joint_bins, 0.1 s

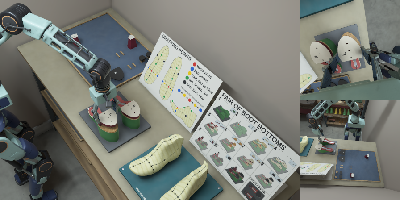R joints 38 43 -18 80 14 60 -149, 402 -442 139, 0 0 -100, -100 1 0, 81. Torso joints 412. Base. Camera 8 -1260 1323, 39 50 -77, 79 -61 1

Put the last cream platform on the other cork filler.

129 129 128 127 128 128 127 127 128 128 128 128
